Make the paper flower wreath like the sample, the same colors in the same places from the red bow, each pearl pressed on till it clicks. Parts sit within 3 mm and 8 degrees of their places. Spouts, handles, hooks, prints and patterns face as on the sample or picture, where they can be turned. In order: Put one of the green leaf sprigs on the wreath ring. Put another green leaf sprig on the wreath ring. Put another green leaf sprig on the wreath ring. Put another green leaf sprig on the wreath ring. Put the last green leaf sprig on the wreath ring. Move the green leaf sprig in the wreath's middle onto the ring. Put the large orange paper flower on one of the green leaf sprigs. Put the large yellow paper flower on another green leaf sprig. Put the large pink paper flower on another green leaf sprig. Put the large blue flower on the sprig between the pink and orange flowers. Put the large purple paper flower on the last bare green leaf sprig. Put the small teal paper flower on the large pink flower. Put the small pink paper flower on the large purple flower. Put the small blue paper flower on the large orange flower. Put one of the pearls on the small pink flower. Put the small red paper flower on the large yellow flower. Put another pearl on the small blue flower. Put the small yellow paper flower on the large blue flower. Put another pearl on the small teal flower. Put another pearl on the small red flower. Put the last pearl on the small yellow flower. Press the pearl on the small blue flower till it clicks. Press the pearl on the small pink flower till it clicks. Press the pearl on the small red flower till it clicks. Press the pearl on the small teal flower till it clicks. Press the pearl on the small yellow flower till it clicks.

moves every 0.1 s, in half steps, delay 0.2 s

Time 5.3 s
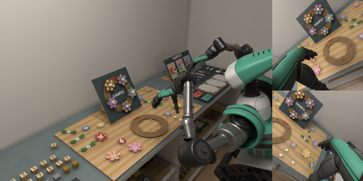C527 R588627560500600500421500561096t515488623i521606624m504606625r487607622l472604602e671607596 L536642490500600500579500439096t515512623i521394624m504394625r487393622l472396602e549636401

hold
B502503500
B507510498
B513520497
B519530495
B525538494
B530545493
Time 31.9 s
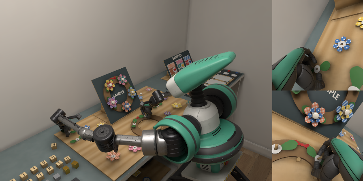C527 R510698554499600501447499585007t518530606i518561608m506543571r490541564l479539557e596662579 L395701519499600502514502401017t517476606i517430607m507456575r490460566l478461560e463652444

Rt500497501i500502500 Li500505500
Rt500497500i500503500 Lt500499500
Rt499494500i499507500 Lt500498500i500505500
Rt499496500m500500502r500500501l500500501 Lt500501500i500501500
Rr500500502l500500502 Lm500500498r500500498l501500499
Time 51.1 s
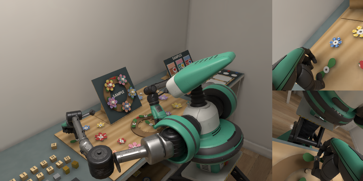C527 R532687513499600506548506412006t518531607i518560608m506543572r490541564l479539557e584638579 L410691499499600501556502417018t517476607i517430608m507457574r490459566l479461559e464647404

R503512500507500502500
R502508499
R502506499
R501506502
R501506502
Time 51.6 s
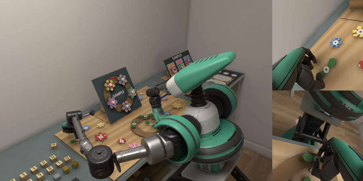C527 R533691514496598517547517413006t518531607i518560608m506543572r490541564l479539557e584636579 L410690499499600501555502417018t517476607i517430608m507457574r490459566l479461559e464647404

R500506500
R500506500 L503500500
R500510500t500501499i500499500 L505510503
R500514500 L509522505
R500516500 L511526507502500499500
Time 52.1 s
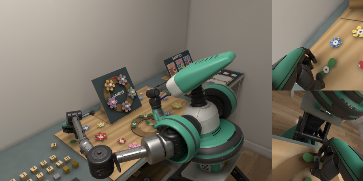C527 R533693515496599517547517413006t518531607i518560608m506543572r490541564l479539557e584637579 L410691499498600501555502417018t517476607i517430608m507457574r490459566l479461559e464647404

R502516499 L508526504
R502514499 L504530502
R500510500i500499500 L500528500
Ri500499500 L500518500
Rt500499500i500501500
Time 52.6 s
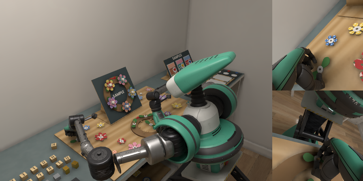C527 R533697515496598517547517413005t518531606i518560608m506543572r490541564l479539557e584639579 L412698501499600502555502417018t517476607i517430608m507457574r490459566l479461559e464649404

Rt500498500i500502500
Rt500497501i500503500
Rt500497500i500503500
Rt499494500i499508500
Ri498510500m500500502r500500501l500500501
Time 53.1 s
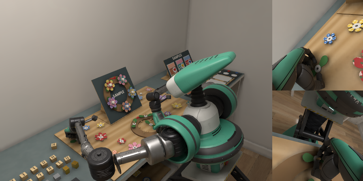C527 R533698515496599517547517413009t518529607i518562608m506543572r490541564l479539557e584639579 L412700501499600502556502417018t517476607i517430608m507457574r490459566l479461559e464650404

Rt499497500i498510499r500500502l500500502
hold
hold
Ri500499500m500500501
Ri500497501
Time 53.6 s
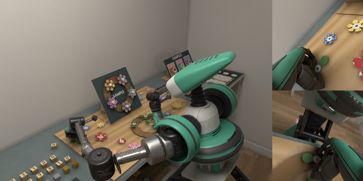C527 R533698515496599517547517413019t517524606i517573607m506543573r490541565l479539559e584639579 L412700501499600502556502417018t517476607i517430608m507457574r490459566l479461559e464650404

hold
Ri500497501
hold
L499500498
Ri500499500
L499504498
L500508500t500498500i500503500
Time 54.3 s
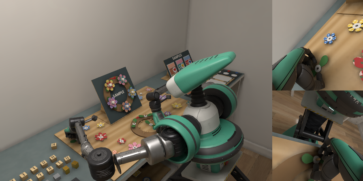C527 R533697515496599517547517413017t517524606i517570608m506543574r490541566l479539559e584639579 L412700501499600502556502417018t517476607i517430608m507457574r490459566l479461559e464650404

Lt501495500i501505500
Ri500501500
Li501505500
Li500505500
Li500505500
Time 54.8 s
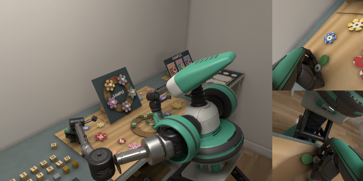C527 R533698515496598517547517413017t517524606i517569608m506543574r490541566l479539559e584639579 L412701500499600502556502417011t517472606i518435608m507457574r490459566l479461559e464650404

Lt500498500i500505500
Ri500501500 Lt500501500i500501500
R500498500 Lm500500499r500500499l500500499
R500490500 Lm500500498r500500498
R500478500 Lt500499500i500501500l500500498
R499458498500502500500e502476499 Lm500500498
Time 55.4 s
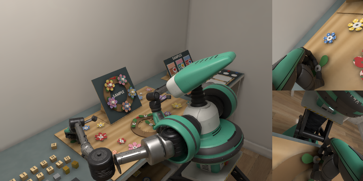C527 R533697515496599517547517413018t517524606i517570608m506543574r490541566l479539559e584639579 L412701501499600502556502417009t517472606i518439608m507457574r490459565l479461559e464650404

R500440500500504500500e507468499
R501436504500512500500e513472500 L500496500
R502442509500522500500e524476504 L500488500
R506448523500530500500e539480507 L503470500500502500500
R508450538498534501500e553482508 L506454501500506500500t500499499r500500499
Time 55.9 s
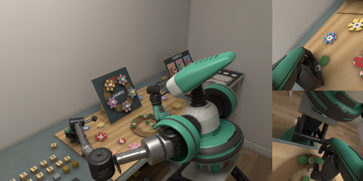C527 R533685515496598517543517411018t517524606i517571608m506543574r490541566l479539559e586633579 L412701500499600502556502417008t517471606i518439608m507457571r490459564l479461557e464650404

R512462550498536501500i500499500 L517448502500514500500
R515478560500536500500 L535452505500522500500
R516488564500536500500 L558460507500528500500t500499500
R515494565500536500500 L577474509500532500500i500502499
R515498565501536502500 L588486510500534500500e506490482
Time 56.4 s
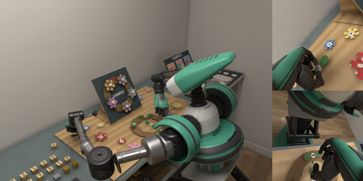C527 R536674526501599517513516402017t517524606i517570608m506543574r490541566l479539559e601630581 L416690501499600502547502412008t517471606i518439608m507457571r490460563l479461557e464647403

R515500565501536502500 L593496512500534500500
R516500567501536502500 L594500514499534498500
R516500567502536499500e555502491 L594500514499536498500
R515500565502536499500 L594500511499536498500
R515498565501536502500 L594500511502536499500
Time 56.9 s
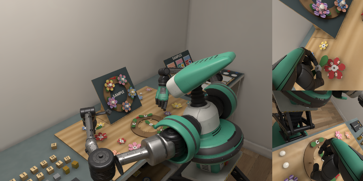C527 R540674544505599515479516404017t517524606i517570608m506543574r490541566l479539559e619634581 L439686504499600502517502402007t517470606i518439608m507457571r490460563l479461557e466646398

R515500565501536502500 L593502512502534499500
R515500565501536502500 L594500514499534498500
R515500565501536502500 L594500514499536498500
R516498567503538500500 L593500512499536498500
R515498565502536499500 L593500512500534500500
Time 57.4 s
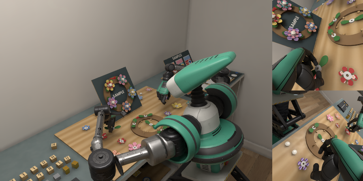C527 R545674564510599512444516419017t517524606i517570608m506543574r490541566l479539559e634637577 L467686507500600501481501402007t517470606i518439608m507457571r490460563l479461557e465647400

R515498563500534500500 L593500512502534499500e490498529
R513500554501530502500 L593500512500534497500
R510500544503524500500 L587500512499532498500
R507500531503516500500 L574500509500528500500
R504500517500510500500 L559500506500522500500
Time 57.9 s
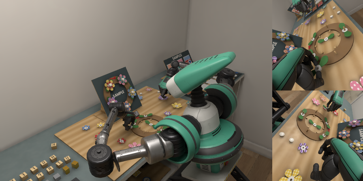C527 R549674579513599509423516438017t517524606i517570608m506543574r490541566l479539559e639639575 L490686510501600502453502412007t517470606i518440608m507457571r490460563l479461557e463647407

L541500506500516500500
L524500504502510499500
R500500500 L511500501
hold
hold
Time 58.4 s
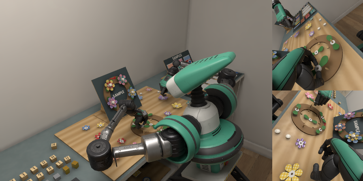C527 R550674584514599508418516446017t517524606i517570608m506543574r490541566l479539559e640639575 L505687512500600501437501422007t517470606i518440608m507457571r490460563l479461557e461649415

hold
L502504496497502497500
L506510492496504493500
L508514491496504493500
L506514492496504495500
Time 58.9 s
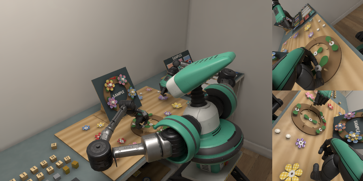C527 R550674584514599509418516445017t517524606i517570608m506543574r490541566l479539559e640639575 L506688511503600500436502423007t517470606i518440608m507457571r490460563l479461557e461650415

L505514496
L503512497
L502508499
L502506499
L502506499
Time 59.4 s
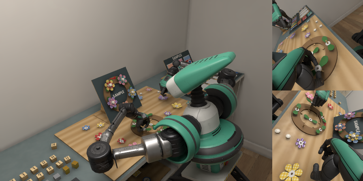C527 R550674584514599509418516445017t517524606i517570608m506543574r490541566l479539559e640639575 L507691510505600499434502425007t517470606i518440608m507457571r490460563l479461557e461651414

L500506500
L500506500
L500506500
L500510500
L499514498
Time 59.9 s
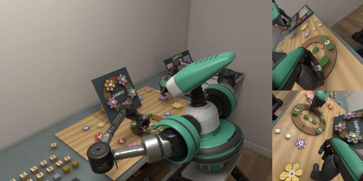C527 R550674584514599509418516445017t517524606i517570608m506543574r490541566l479539559e640639575 L507693510506600498434502425007t517470606i518440608m507457571r490460563l479461557e461652414

L500516500
L500516500
L500514500
L502512499
Li500501500
